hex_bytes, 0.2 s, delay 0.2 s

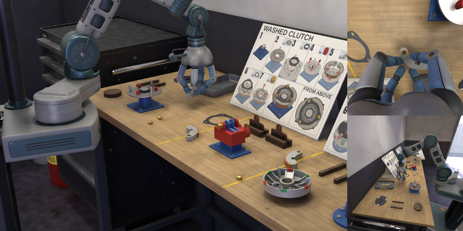R 56 596 1834, 0 100 0, 24 0 97, 27, tips 0 -19 154, 34 0 158, 0 27 156, -12 0 151. Base. Camera 654, -2 35 94, 100 5 0

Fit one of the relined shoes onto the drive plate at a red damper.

8F97A861A7E6832868EC9800800800800800800800800800800800800800800800
